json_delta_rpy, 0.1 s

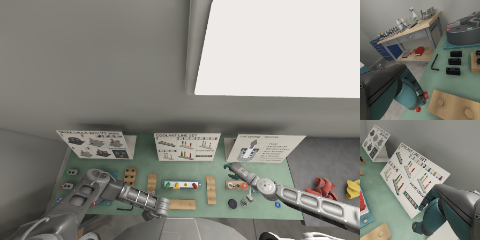R 189 -290 1024, -10 19 -98, 88 47 0, 18, tips 15 24 124, 15 70 125, 7 43 74, -10 40 66. L -23 197 882, 9 10 -99, 70 -71 -1, 0, tips 16 -36 124, 16 -56 125, 7 -45 63, -10 -43 56. Base. Head 0 69. Camera 216 0 1817, 36 0 -93, 0 -100 0

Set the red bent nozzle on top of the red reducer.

{"left": {"position": {"x": 3.4, "y": -8.8, "z": 5.7}, "rotation": {"roll": -3.8, "pitch": 3.7, "yaw": 2.5}, "grip": 0.01}}
